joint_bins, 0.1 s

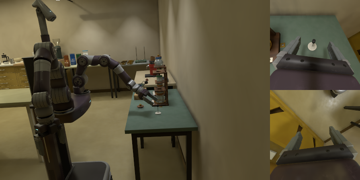R joints 77 15 19 107 0 39 -46, 139 -536 848, 0 1 -100, 52 85 1, 94. L joints 0 20 61 64 -42 -25 -152, 632 123 802, 77 -28 -57, -34 -94 1, 94. Torso joints 571. Base. Camera 582 -1294 1303, -6 96 -27, 100 4 -8

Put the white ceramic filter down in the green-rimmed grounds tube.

128 128 128 128 128 128 128 255 128 128 128 128 128 128 128 254 128 128 128 128
